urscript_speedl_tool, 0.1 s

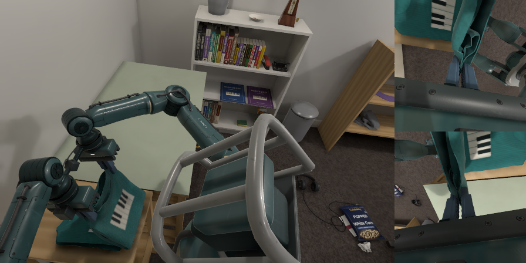R -225 613 413, 23 97 -2, -97 23 6, 6. L -239 615 258, 23 97 -1, 97 -23 -6, 7. Base. Camera 826, 7 71 71, 100 -9 0

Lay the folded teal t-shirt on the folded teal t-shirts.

speedl(in_tool([-0.005, 0.047, 0.018, 0.06, 0.01, 0.01]), a=5) # right
rq_move(245) # right
speedl(in_tool([-0.001, -0.048, 0.016, -0.02, -0.04, 0.02]), a=5) # left
rq_move(245) # left
set_base([0.000, 0.000, 0.00])
